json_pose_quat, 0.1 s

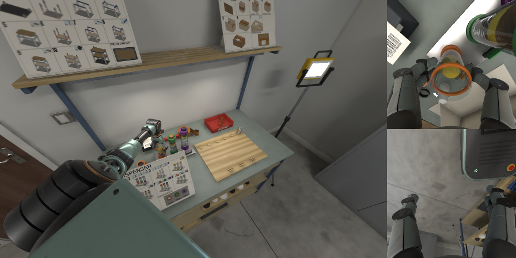R 74 -277 641, 14 -4 -99, 5 100 -4, 126, tips 0 -75 146, 12 74 147, -12 74 147. L 453 572 957, 0 0 -100, 27 -96 0, 52, tips 0 35 145, 12 -34 146, -12 -34 147. Base. Head 35 43. Camera 119 49 1699, 60 42 -69, 57 -82 0
{"right": {"position": [0.074, -0.277, 0.641], "rotation": [0.070, 0.022, 0.997, -0.020], "gripper": 0.126, "thumb": [0.000, -0.075, 0.146], "index": [0.012, 0.074, 0.147], "middle": [-0.012, 0.074, 0.147]}, "left": {"position": [0.453, 0.572, 0.957], "rotation": [0.000, -0.991, -0.137, 0.001], "gripper": 0.052, "thumb": [0.000, 0.035, 0.145], "index": [0.012, -0.034, 0.146], "middle": [-0.012, -0.034, 0.147]}, "base": [0.000, 0.000, 0.000], "head": [0.612, 0.755]}

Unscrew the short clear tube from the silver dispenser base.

{"left": {"position": [0.452, 0.571, 0.956], "rotation": [0.000, -0.993, 0.120, 0.001], "index": [0.012, -0.035, 0.146]}, "head": [0.610, 0.755]}
